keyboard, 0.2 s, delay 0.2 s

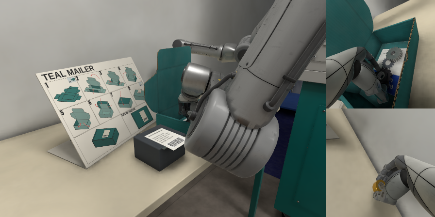R 0 291 1151, -2 100 1, -98 -2 18, 30, tips 15 26 134, 25 70 135, 7 74 136, -11 67 132. L 97 335 716, 0 100 1, 11 1 -99, 25, tips 15 -20 124, 18 -74 122, 7 -49 68, -11 -46 61. Base. Camera 372, 0 36 93, 100 1 0

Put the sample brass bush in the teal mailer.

R> d47 r7 s27 q3 x16 thumb 0 1 -1 L> f1 x15
